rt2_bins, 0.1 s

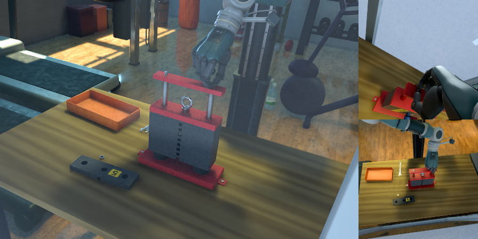R 479 14 1077, 0 -1 -100, 99 -17 0, 2, tips 18 34 106, 18 58 108, 7 45 63, -10 43 56, -22 42 51. Base. Camera 1184 241 1395, -80 -35 -49, -44 90 7

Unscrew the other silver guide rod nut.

0 128 128 128 127 130 172 255 128 128 128 128 128 128 128 128 128 128 128 128 128 128 128 128 128 128
